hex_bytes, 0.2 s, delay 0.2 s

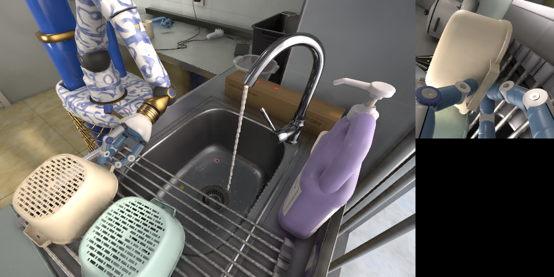R -241 386 304, -48 27 -84, 16 96 22, 8, tips 0 -18 147, 8 7 143, -5 7 146. Base. Camera 1234, 1 70 71, 100 -2 0

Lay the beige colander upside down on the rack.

80083C7E066F7FB809D4F80078C7FD87D84581877484680A800800800
